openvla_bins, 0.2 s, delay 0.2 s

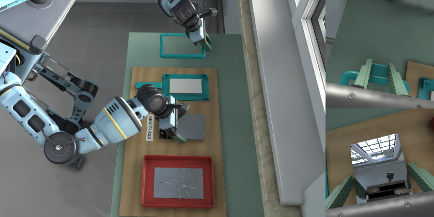R 70 61 1251, 53 45 72, -2 85 -52, 110. L 184 -257 1411, 52 47 71, -3 84 -53, 31. Base. Camera 1900, 0 -53 -85

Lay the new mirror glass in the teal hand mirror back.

128 128 128 128 128 128 231 128 128 128 128 128 128 0 128 128 128
